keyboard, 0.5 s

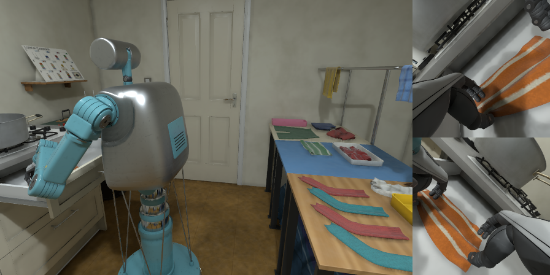R -736 468 1146, 2 100 -1, -98 2 18, 44, tips 15 17 124, 21 76 126, 4 76 125. L -802 527 971, 2 100 0, 98 -2 -18, 40, tips 15 -19 124, 21 -74 125, 4 -75 125. Base. Camera 1322, 0 29 96, 100 0 0

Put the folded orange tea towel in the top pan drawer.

L> f5 x9 thumb 0 -5 0 index 0 5 0 middle 0 3 0
